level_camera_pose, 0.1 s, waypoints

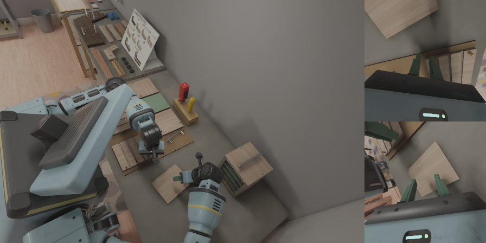R 83 857 316, -51 84 20, 84 44 31, 45. L -54 868 421, 1 100 0, -100 1 -7, 22. Base. Camera 944, 9 79 60, 99 -11 0
R521714329449584520584544531045 L486717355501600500400501493022 B500500500

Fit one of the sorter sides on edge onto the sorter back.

R520713332441576527581554524045 L484717358501600500400501507022
